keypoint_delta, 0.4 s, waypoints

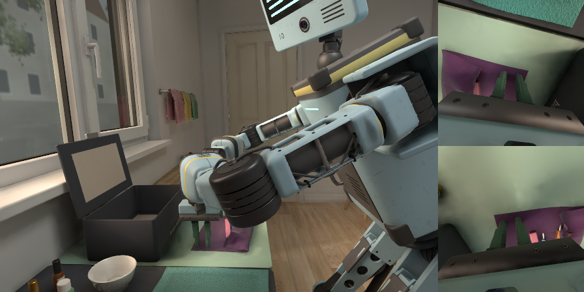R -28 374 909, 1 100 1, 99 0 -12, 20. L -67 373 707, 1 100 0, -99 1 13, 20. Base. Camera 389, -1 14 99, 100 5 0

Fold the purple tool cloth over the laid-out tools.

R500503500 L500504500
